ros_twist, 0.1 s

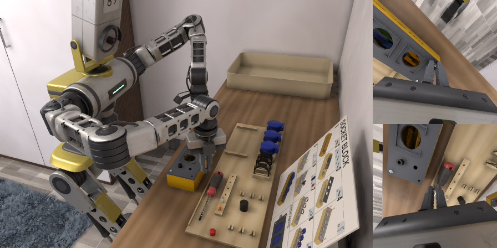R 458 -113 98, 0 0 -100, 84 54 1, 8. L 350 161 70, 0 0 -100, -47 88 0, 8. Base. Camera 675 -836 707, -31 80 -51, 94 34 -4

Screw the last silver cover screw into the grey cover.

right_twist: {linear: {x: -0.071, y: -0.015, z: 0.001}, angular: {x: 0.01, y: -0.01, z: 2.09}}
right_gripper: {position: 0.000}
left_twist: {linear: {x: 0.000, y: 0.000, z: 0.000}, angular: {x: 0.00, y: 0.00, z: 0.00}}
left_gripper: {position: 0.000}
cmd_vel: {linear: {x: 0.000, y: 0.000}, angular: {z: 0.00}}
